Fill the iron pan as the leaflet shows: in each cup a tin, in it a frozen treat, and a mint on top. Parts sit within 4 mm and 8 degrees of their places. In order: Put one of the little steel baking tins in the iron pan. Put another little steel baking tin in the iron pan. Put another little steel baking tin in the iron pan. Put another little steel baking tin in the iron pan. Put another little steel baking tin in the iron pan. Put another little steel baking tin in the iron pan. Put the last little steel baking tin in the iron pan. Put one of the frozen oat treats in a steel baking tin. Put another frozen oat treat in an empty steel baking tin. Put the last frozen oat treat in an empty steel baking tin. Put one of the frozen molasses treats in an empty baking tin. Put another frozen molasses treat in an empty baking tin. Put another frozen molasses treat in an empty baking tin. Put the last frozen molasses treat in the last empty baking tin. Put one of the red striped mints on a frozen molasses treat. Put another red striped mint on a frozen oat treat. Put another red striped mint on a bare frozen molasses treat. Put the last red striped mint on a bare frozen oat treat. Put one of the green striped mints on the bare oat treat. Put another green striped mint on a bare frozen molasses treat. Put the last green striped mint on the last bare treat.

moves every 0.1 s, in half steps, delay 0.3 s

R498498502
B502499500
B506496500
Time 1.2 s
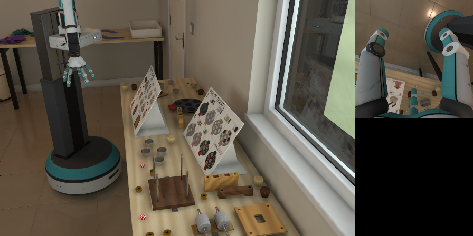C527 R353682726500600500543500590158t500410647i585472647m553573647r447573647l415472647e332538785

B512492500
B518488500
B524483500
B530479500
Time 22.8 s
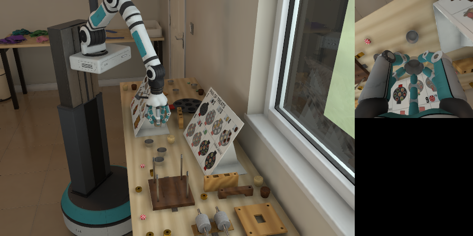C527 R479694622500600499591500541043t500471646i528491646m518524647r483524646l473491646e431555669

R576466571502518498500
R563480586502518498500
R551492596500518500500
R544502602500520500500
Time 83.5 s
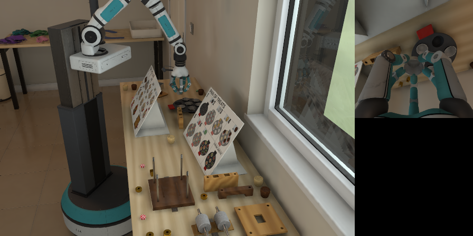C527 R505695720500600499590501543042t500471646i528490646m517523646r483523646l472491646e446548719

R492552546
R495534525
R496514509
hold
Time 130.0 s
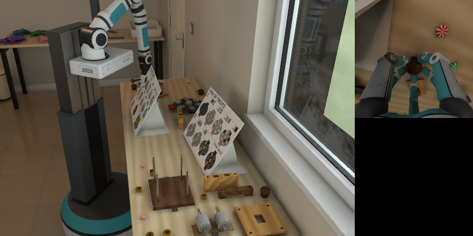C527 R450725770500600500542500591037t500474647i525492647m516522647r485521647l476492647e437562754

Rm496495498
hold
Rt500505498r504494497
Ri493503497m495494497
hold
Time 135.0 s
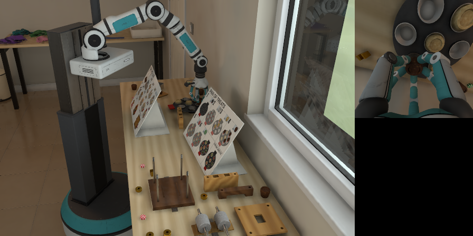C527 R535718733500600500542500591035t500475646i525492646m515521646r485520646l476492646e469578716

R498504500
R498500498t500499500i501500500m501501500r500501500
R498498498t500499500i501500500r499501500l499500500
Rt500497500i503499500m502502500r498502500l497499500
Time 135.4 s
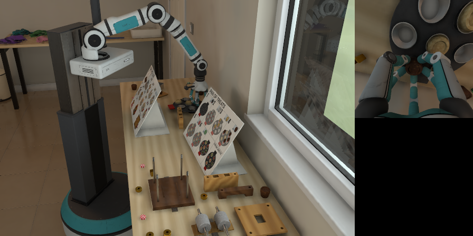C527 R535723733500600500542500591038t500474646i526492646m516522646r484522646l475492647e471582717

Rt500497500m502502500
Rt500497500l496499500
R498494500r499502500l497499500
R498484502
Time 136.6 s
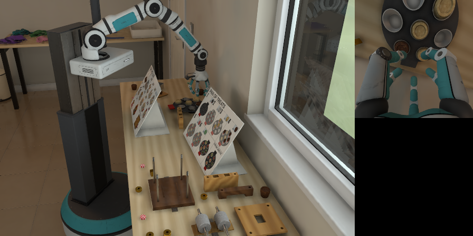C527 R537709747500600500537500593064t500460647i538488646m524532646r477532647l462488647e467575721

R503502611500480500500
R501518604500482500500
R501532589502486500500
R501532561502492500500
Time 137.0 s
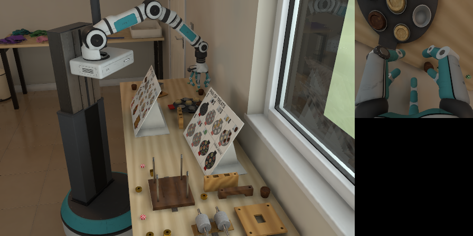C527 R539705770500600499524500597070t500457647i541486646m525535646r475535647l459487647e465580732

R498524533
R498512513
hold
hold
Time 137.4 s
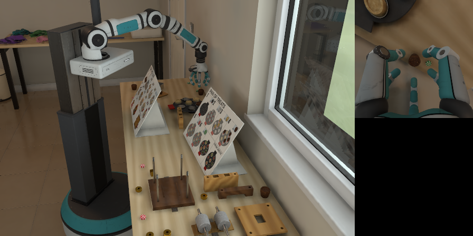C527 R539711787500600499515501599071t500457647i541486646m525535646r475535647l459487647e464594741

hold
R496506499t500501500i499501500m499499500r501498500l502501500
R496518499t500505499i494502499m496494499r504494499l507502498
R496532499t500501500i499500500m499499500r501499500l502500500
R498540500l499499500
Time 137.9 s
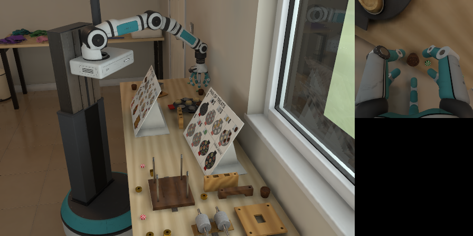C527 R539713788500600500515500599071t500457647i541486646m525535646r475535647l459487647e464597742

R498536500
R496530499r499501500
R496518499m501501500l499500500
R498510498t500501500i499501500m499499500r501499500l501501500
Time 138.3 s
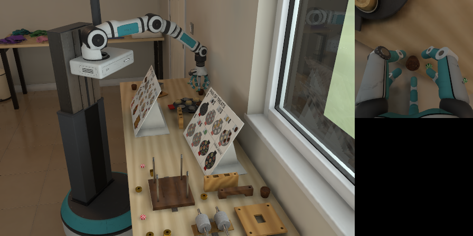C527 R539719788500600500515500599065t500459646i539487646m524533646r476533646l462487646e465602743

R498504498t500505500i496502500m497496500r503496500l505502500
Rt500508500i492503500m495493500r505493500l508503500
R498500498t500510500i490503500m494491500r506491500l510503500
Rt500511500i489503500m493491500r507491500l511503500
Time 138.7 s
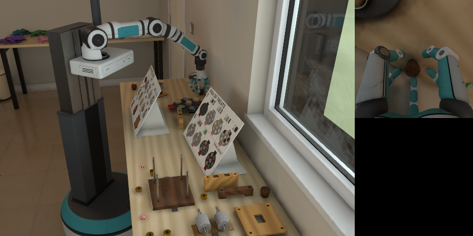C527 R539724788500600500515500599067t500458646i540487646m524534646r476534646l461487646e465607743

Rt500511500i489503500m493490500r507490500l511504500
Rt500506500i494502500m497496500r503496500l505502500
Rt500504499i495502498m497495498r503495498l506502498
R496498499t500504497i494502497m495494496r504494496l507502496
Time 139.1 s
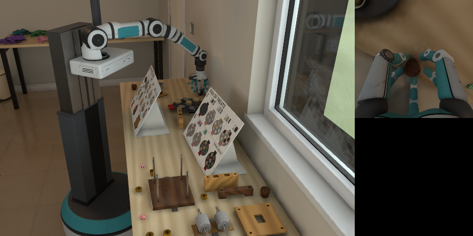C527 R539725788500600500515500599046t500469647i530490646m518525647r482525647l470490647e465607743

Rt500503498i497501498m497496497r503496497l505502497
Rl504502498
R496490499
R496478499
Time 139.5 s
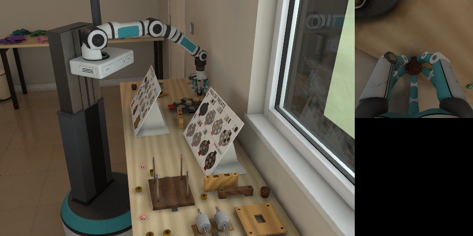C527 R539725788500600500515500599036t500474647i525492646m515521646r485521646l475492647e465607743

R494456489
R491434475
R485424454
R479430431
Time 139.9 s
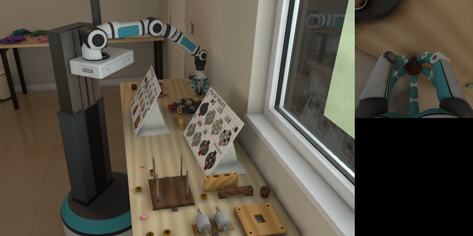C527 R539723788500600500515500599036t500474646i525492646m515521646r485521646l475492646e465605743

R474444413
R474456405
R473468399
R474476397i496501498m496497498r502496498
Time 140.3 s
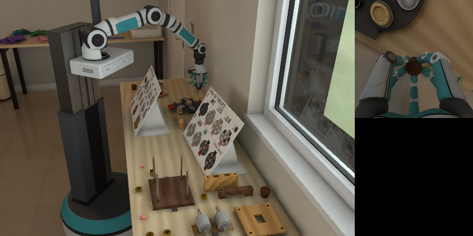C527 R537710779500600500515500599036t500474646i525492646m515521646r485521646l475492646e464586738

R474484395i497501499m497497499r501496499
R476490395r502496499
R476498395
R474506397l504501498
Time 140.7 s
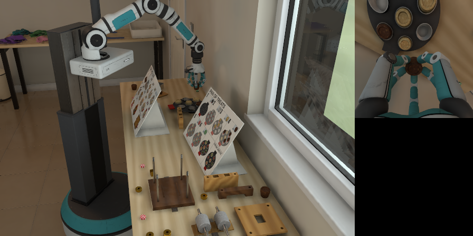C527 R531703758500600500515499599036t500474646i525492646m515521646r485521646l475492646e462571728

R474518403
R477530413
R483534432
R488528458
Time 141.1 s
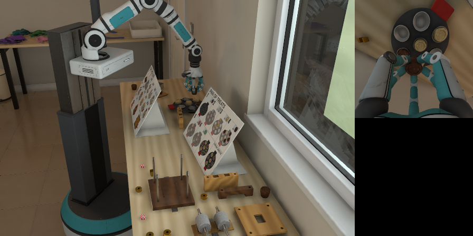C527 R527703736500600500515499599036t500474646i525492646m515521646r485521646l475492646e461563717

R490516479
R495506493
hold
hold
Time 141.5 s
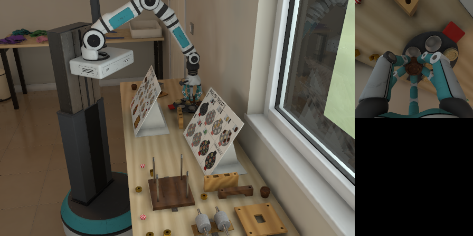C527 R524709721500600500515500599036t500474646i525492646m515521646r485521646l475491646e464564710

hold
R496506499
R496518501
R496532501
R498540500
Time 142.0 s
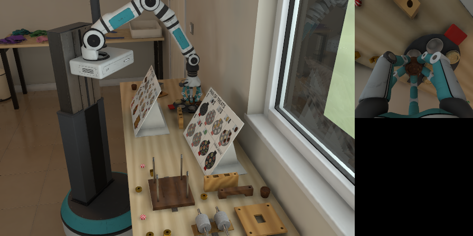C527 R523711720500600500515500599036t500474646i525492646m515521646r485521646l475491646e464565710

R498538500
R498532500t500502499i498500499m498497499r502497499l503502499
R498520498t500501500i499500500m499499500r501499500l501501500
R498510498t500499500i501500500m500501500r500501500l499500500
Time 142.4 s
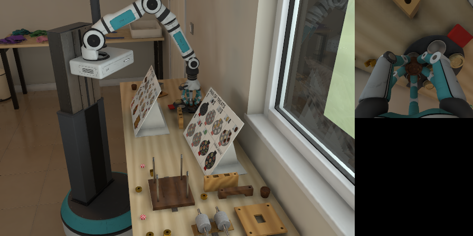C527 R523717721500600500515500599036t500474646i525492646m515521646r485521646l475491646e467570710

R498504498m500501500
R496502501t500499500i501500500m501501500r499501500l499499500
Rt500499500i501499500
Rt500497500i503499500m502502500r498502500l497499500
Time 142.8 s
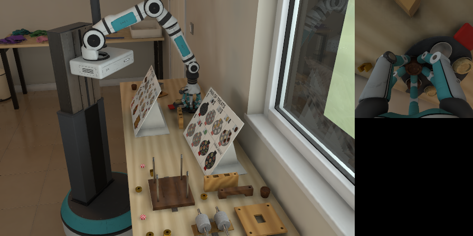C527 R523722721500600500515500599037t500473646i525491646m516521647r485522647l474491646e469573711

R498498498l498499500
Rm502503500r498502500l498500500
Rt500499500l498500500
Rt500499500i501500500
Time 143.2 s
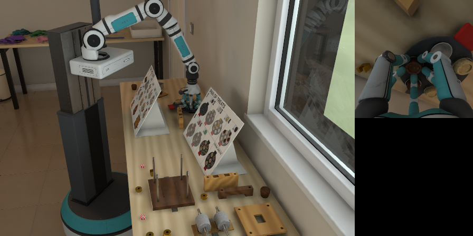C527 R523723721500600500515500599040t500472646i527491646m517523647r484523647l473491646e469574711

R496490501
R496478501
R490462514t500496500i504499500m502502499r498503499l497499500
R480444532
R468438555m501502500r498502500
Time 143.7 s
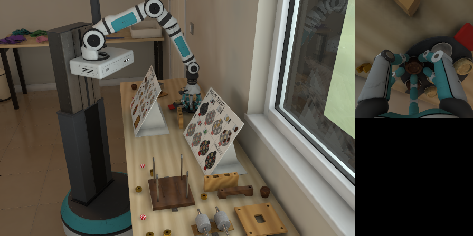C527 R523722721500600500515500599046t500469646i529490646m519525647r482525647l470490646e469574711

R459444573
R453456584
R450466589
R448472589
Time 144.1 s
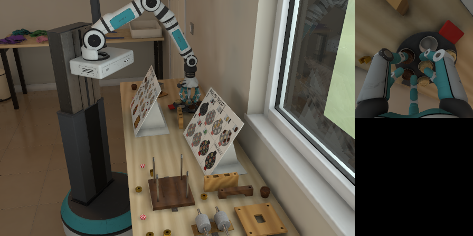C527 R519712728500600500515500599052t500465646i532489646m520527646r480527646l468489646e463565714

R446478590
R446484590
R444488590
R439492589
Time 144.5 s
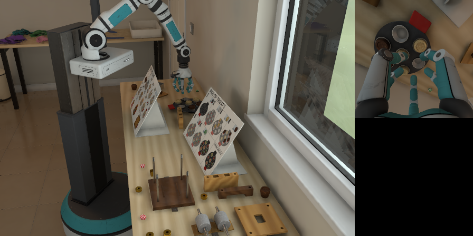C527 R509705746500600500515500599053t500465646i533489646m520528647r479528647l468489646e455558724

R435494588
R430496584
R427498577
R420498570
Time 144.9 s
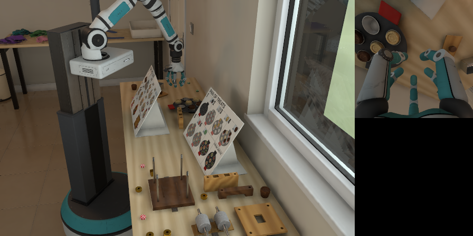C527 R498702766500600499515501599053t500465646i533489646m520528647r479528647l467489646e448556734

R414496563
R409494558
R406494554
R404496551
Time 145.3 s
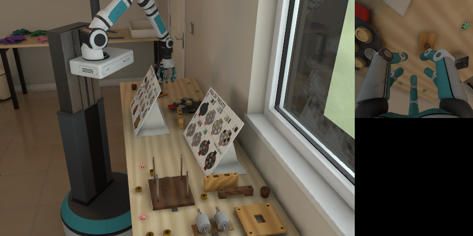C527 R482702783500600499515500599053t500465646i533489646m520528647r479528647l467489646e440555744

R403498549
R403502545
R403506545
R402512543
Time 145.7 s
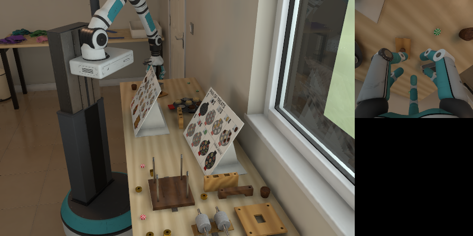C527 R463701795501600500515500599053t500465646i533489646m520528647r479528647l467489646e429553750

R404518542
R410524539
R419534536
R440536526
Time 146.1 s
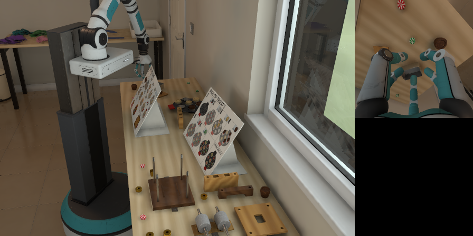C527 R442703805501600500515500599053t500465646i533489646m520528647r479528647l467489646e418553757

R462530515
R483516507
R494506501
hold
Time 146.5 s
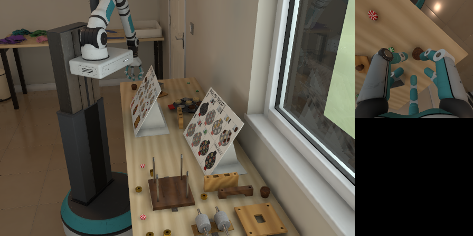C527 R425710813501600499515501599053t500465646i533489646m520528647r479528647l467489646e410558765

hold
R501498496
R501504496t500502500i498501500m499499500r501499500l502501500
R502512498t500503499i496501499m497496499r503496499l504502499
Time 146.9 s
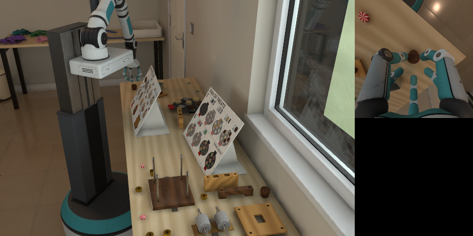C527 R422712814500600500515500599053t500465646i533489646m520528647r479528647l467489646e409560767

R502526498t500501500i500500501m499499500r501499500l501500500
R502538498t500501500i499500500m499498500r501499500l502500500
R501542496t500504499i495502498m497495498r504496498l506502498
R500536498t500500501i499500500m500499500r501499500l501500500
